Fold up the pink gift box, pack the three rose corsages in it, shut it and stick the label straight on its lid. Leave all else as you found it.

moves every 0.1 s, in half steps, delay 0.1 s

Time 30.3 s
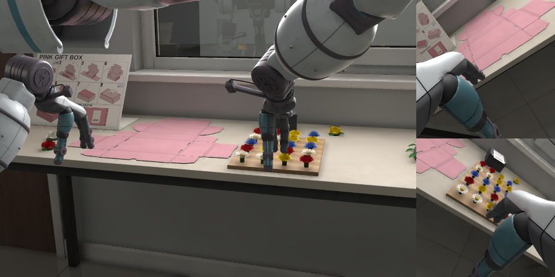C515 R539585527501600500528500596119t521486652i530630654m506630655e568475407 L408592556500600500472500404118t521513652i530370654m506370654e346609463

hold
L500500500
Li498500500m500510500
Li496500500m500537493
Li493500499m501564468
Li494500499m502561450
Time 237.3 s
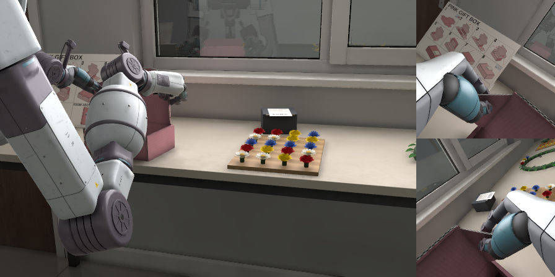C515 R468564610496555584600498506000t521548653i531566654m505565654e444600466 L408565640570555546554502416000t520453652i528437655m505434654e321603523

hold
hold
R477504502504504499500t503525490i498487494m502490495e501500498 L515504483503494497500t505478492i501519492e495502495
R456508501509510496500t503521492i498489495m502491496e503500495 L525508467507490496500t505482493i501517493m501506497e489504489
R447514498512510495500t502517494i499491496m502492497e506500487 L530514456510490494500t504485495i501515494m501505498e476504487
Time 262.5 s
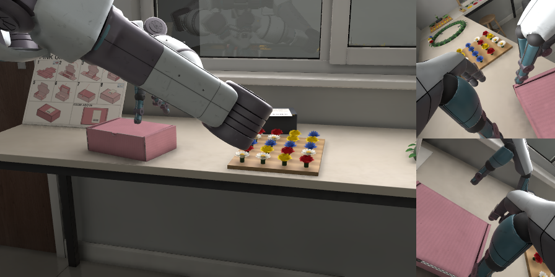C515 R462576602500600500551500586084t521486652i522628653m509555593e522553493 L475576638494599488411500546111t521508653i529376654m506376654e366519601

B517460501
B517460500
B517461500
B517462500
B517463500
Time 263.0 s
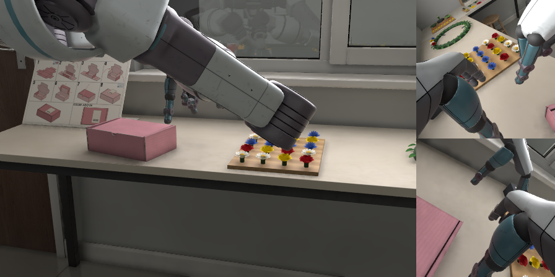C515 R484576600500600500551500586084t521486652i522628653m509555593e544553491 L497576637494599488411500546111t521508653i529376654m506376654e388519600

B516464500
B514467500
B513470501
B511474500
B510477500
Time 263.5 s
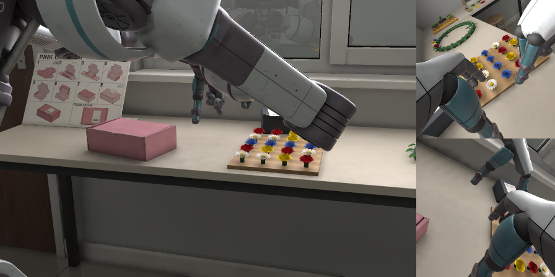C515 R502576599500600500551500586084t521486652i522628653m509555593e562553491 L516576636494599488411500546111t521508653i529376654m506376654e406518599

B508481500
B506486500
B504491500
B502495500
hold
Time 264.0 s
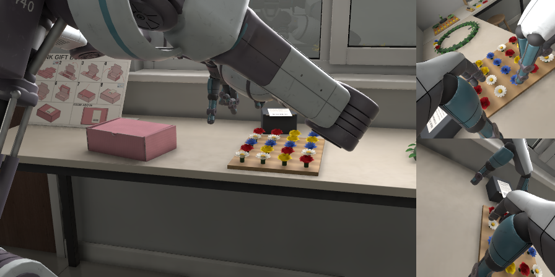C515 R511576599500600500551500586084t521486652i522628653m509555593e569553490 L525576636494599488411500546111t521508653i529376654m506376654e413518598

hold
hold
hold
R502500499i500499500 L498500501i500501500m500501500
R514498493t500503501i499496501 L478498513t500497500i500504500m500504500
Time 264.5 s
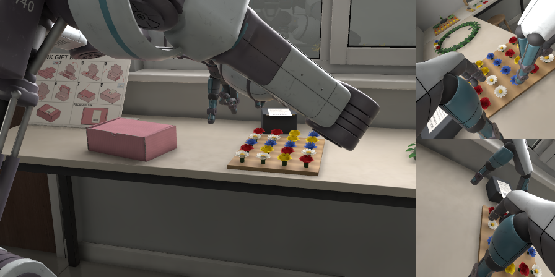C515 R511576599500600500551500586084t521486652i522628653m509555593e569553490 L524576636494599488411500546111t521508653i529376654m506376654e413519598

R528496487t500507502i499494501 L455496527t500496500i500506500m500505500
R541494478502500501500t500510501i499494500 L431492542t500496500i500505500m500505500
R550494474t500511500i500493499 L417492548t500496500i500505500m500505500e445492510
R560492479506498500500t500510499i500496498 L407492546t500496500i500505500m500505500e433492509
R565488488509498498500t500509500 L405492539501498498500i501505500m500505500e421498508
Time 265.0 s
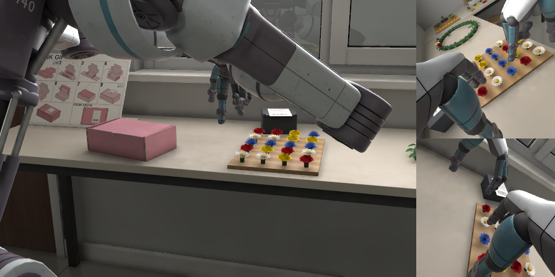C515 R520574594500600501551499586065t521499653i521613657m509555593e575551480 L509574645494599488411500546097t521502654i529384654m506383654e401518601

R563488504515498498500t500510500i500497499 L399498523501496496500t500497500i501505500m500505500e401506505
R558488522519496497500t500511500i500493500 L394498509502494494500t500497500i500506500m500505500
R549490532524496496500t500511500i500490500 L393500496502492492500t500497500i500506500m500505500
R544492537526496497500t500511500i500489500e513496468 L393502490500492492500t500497499i500506500m500505500
R540492538525496498500t500510500i500489500 L394502486500492492500t500497499i500506500m500505500
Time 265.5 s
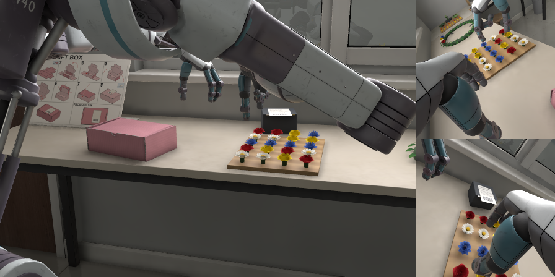C515 R535571599502599517548484587045t521514653i521604655m509555593e581549470 L483574648500600490409504541084t521497654i530393654m506391654e371521599

R539492539523496498500t500509500i500489500 L394500486501492490500t500496500i500505500m500505500e377504471
R537498539524496496500t500509500i501489500 L394502486501490490500t500494500i500505500m500505500e381502466
R533500540526496497500t500509500i501489500 L393502488500490492500t500494500i500505500m500505500e386498461
R531504539526494497500t500509500i501495500 L393504488500492492500t500495500i500505500m500505500e392498457
R530504541526494497500t500502500i500495500 L395502489503492490500t500495500i500505500m500505500e396494454
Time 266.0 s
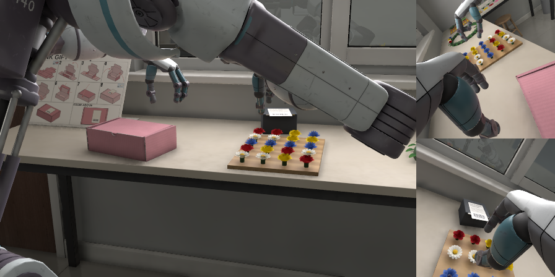C515 R544570610503593537544465583022t521528653i522587655m509555593e581551465 L456574645508599492406510534069t521490653i530401654m506399654e341521590

R533508540526496497500t500503500i500496500 L395504489503492490500t500494500i500505500m500505500e399490450
R531508539526496497500i500497500 L400504488500492492500t500495500i500505500m500505500
R531512537526496497500t501511498i502490498m500500497 L414504489500494494500t500495500i500505500m500505500
R532514535525496498500t500502500i500499500m499500500 L434500491499496496500t500495500i500505500m500505500
R532518534525496498500t500504499i500495499m500500499 L464500495499498498500t500495500i500505500m500505500
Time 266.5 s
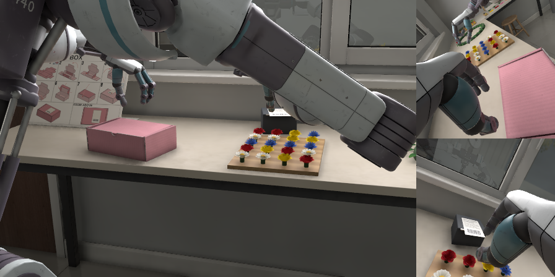C515 R552571620504584554539449576014t521534653i523581654m509555592e579555462 L434574642515599495405516528055t521483653i530408654m506406654e322519580

R534516534526496497500t500497501i499504501m500500502e475536493 L488502499t500495500i500505500m500505500
R532518535526496497500e469540498 L499502502500500500500t500495500i500505500m500505500
R532516535524496496500 Lt500496500i500505500m500505500
R525518530521496497500 L500500500t500496500i500505500m500505500
R520512524517498498500t500499500 Lt500495500i500505500m500505500
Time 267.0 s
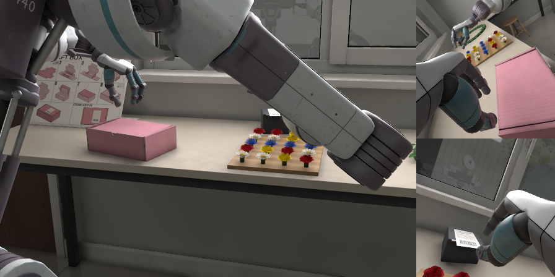C515 R560574630503571571535433565013t522535653i523582655m509554593e573564461 L429574642517598495405517527040t521476653i530416654m506414654e318518578

R513510512511500499500 Li500505500m500505500
Lt500495500i500505500m500505500
Lt500495500i500505500m500505500
Lt500495500i500505500m500505500
Lt500495500i500505500m500505500
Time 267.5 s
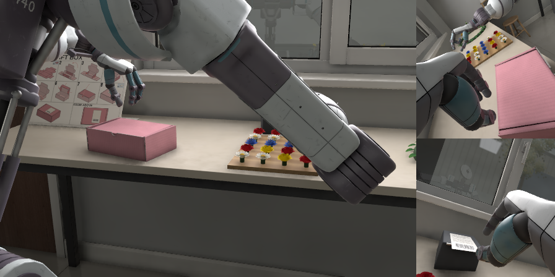C515 R563576633503564576533427560014t522534653i523582655m509555593e567570462 L429574641517598495405517527026t522470653i530424655m506421654e318518578

R499500502 Lt500495500i500505500m500505500
Lt500495500i500505500m500505500
Lt500495500i500505500m500505500
Lt500495500i500506500m500505500
Lt500495500m500505500
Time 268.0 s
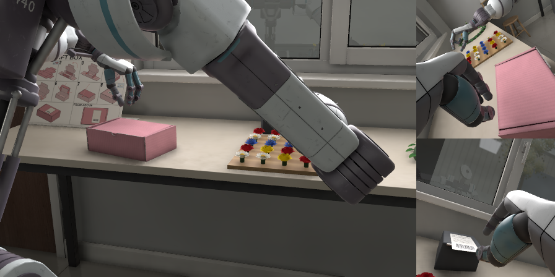C515 R563576633503564576533427560014t522534653i523582655m509555593e567570462 L429574641517598495405517527010t522462653i530432655m506430655e318518578

Lt499495500m500505500
Lt499495500
R498514508 Lt500495500
R496534522 Lt500495500
R493550533 Lt500495500
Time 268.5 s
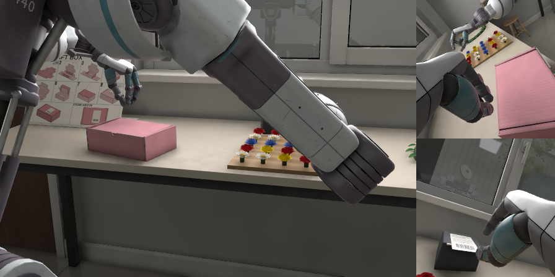C515 R563576634503564576533427560014t522534653i523582655m509555593e566571462 L429574641517598495405517527000t521455653i530436655m506435655e318518578

R493550542 Lt500495500
R495538542 Lt501494498i500504498m500502499
R499520541 Lt502484494i499511495m500505497
R500506539e485496540 Lt501487495i499509496m500504498
R502500540e490492539 Lt501493498i500506498m500501500
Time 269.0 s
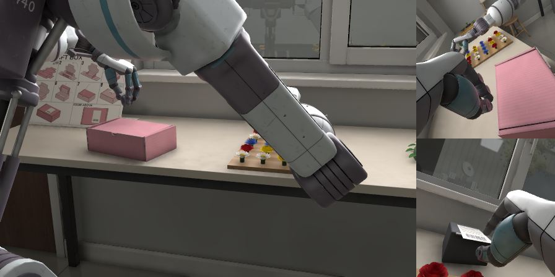C515 R562587645503564576533427560014t522534653i523582655m509555593e557576474 L429574642517598495405517527000t521449652i529436654m506438653e318518578

R501500527e492494529 Lt501500500i501502500m500499501
R499500512e494498513
R501498502e499500502 Li500502499m500499500
hold
Rt500501500i500499500 Lt500498499
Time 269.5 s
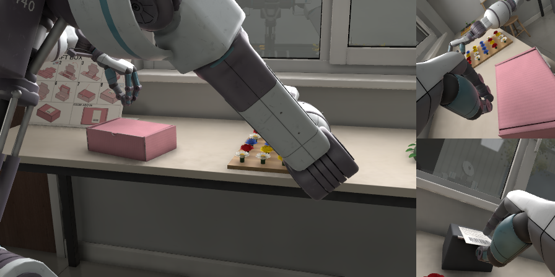C515 R562586649503564576533427560014t522534653i523582655m509555593e556575477 L429574642517598495405517527000t521451653i530436655m506437654e318518578

Rt500504500i501496500
Rt500505500i501495500
Rt500505500i501495500
Rt500504500i500495500
Rt500504500i500495500
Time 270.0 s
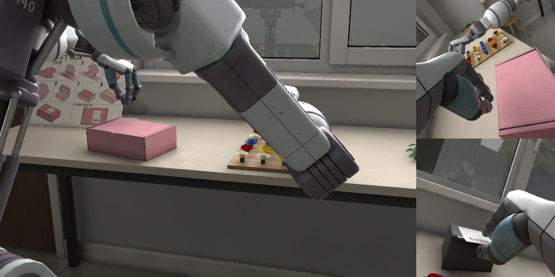C515 R562587649503564576533427560006t522539653i524577655m509555593e556575477 L429574641517598495405517527000t521451653i530436654m506437654e318518578

Rt499504500i500495500
Rt500504500i501495500
Rt500505500i501495500
Rt500505500i501495500
Rt500505500i501495500
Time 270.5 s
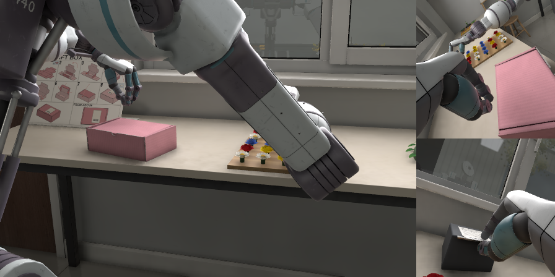C515 R562587649503564576533427560000t522544653i525570655m509555593e556575477 L429574641517598495405517527000t521451653i530436654m506437654e318518578

Rt500501499i500498499
R500502500t501513495i502486494m500500497 Lt501497499i499503499
Rt502524490i504474488m500499496
Rt503530487i506468484
Rt503528488m500500496
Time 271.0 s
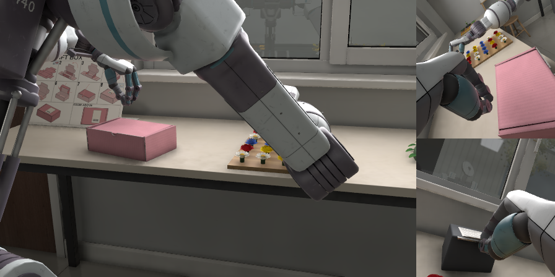C515 R562586650503564577533427560000t522550652i526567655m509554590e556575478 L429574642517598495405517527000t521450652i529436654m506437654e318518578

Rm500500496 Lt501497500
Rt503525489i505468484m500500496 Lt501498499i500502499
Rm500500496
Rm500500496 Lt501498499
Rm500500496
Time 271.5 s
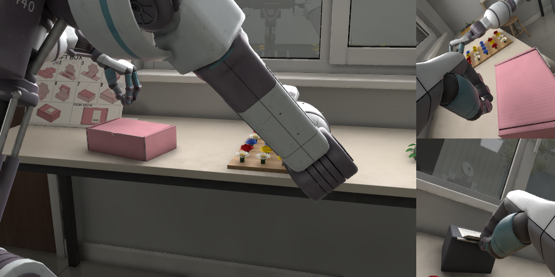C515 R562586650503564577533427559000t522552652i525567655m509554585e555575478 L429574641517598495405517527000t521451652i529436654m506437654e318518578

hold
Rm500501497
hold
hold
R501494504
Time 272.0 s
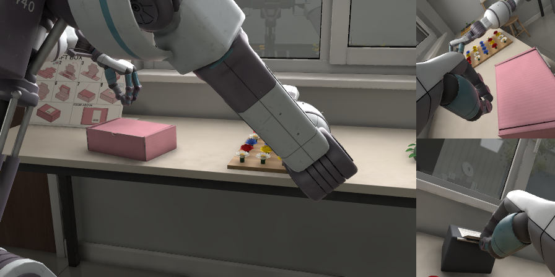C515 R562586650503564577533427559000t522552652i526567655m509555579e555575478 L429574641517598495405517527000t521451652i529436654m506437654e318518578

R501480513
R501466519
R501458519t503523489i505470485m500501499
R500448516t503517493i504477489
R501444513i504476489e529462514
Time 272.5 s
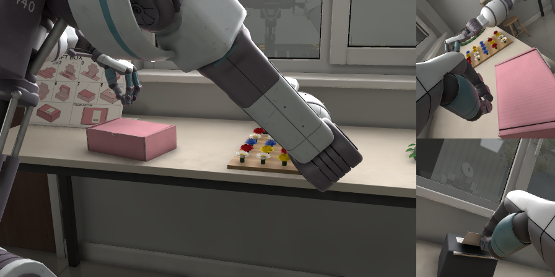C515 R562579653503564576533427560000t522553651i525566654m509556579e558571481 L429574641517598495405517527000t521451652i529436654m506437654e318518578

R501438504t502510497i503482493m500500499e536460505
R500434494t502507498i503486495e538460498
R499436487e537464493
R499436487e533466494
R500460492m500500501e522476496
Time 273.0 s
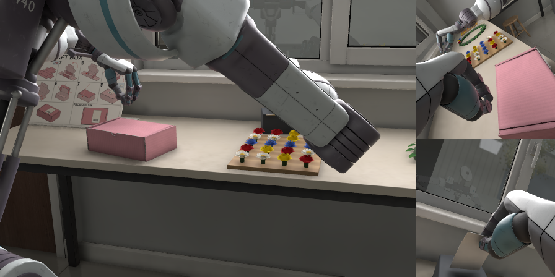C515 R562563653504564576533427560000t522551652i526566655m509556578e566562482 L429574641517598495405517527000t521451652i529436654m506437654e318518578

Re511488499
hold
R500502500
hold
hold
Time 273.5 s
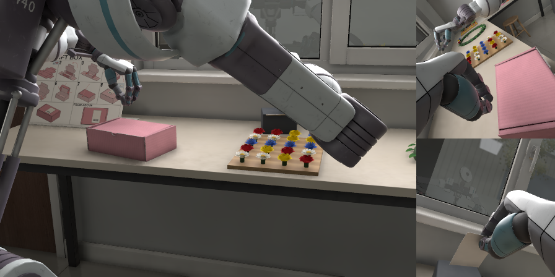C515 R562559652503564576533427560000t522551652i526566655m509556579e569559482 L429574642517598495405517527000t521451652i529436654m506437654e318518578

R473498491500502500500
R444498483500506500500
R416500473500510500500t502510496i501485493e462546496
R402498470500512500500e453550498
R395496468500514500500t502513495i502482492e448552503
